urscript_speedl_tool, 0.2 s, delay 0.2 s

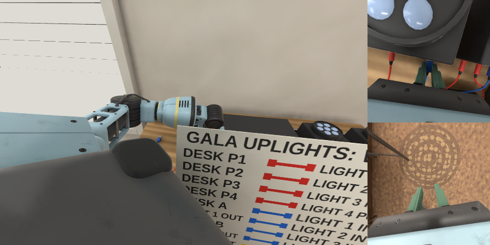R 560 381 -427, 32 95 6, 17 1 -99, 30. L 119 530 480, 4 96 26, 99 0 -16, 14. Base. Head 52 40. Camera 578, 0 64 77, 100 0 0

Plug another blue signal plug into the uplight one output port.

speedl(in_tool([0.000, 0.000, 0.000, 0.00, 0.00, 0.00]), a=5) # right
rq_move(186) # right
speedl(in_tool([0.024, 0.002, 0.005, 0.00, 0.00, 0.00]), a=5) # left
rq_move(255) # left
set_base([0.000, 0.000, 0.00])
set_head([0.00, 0.00])
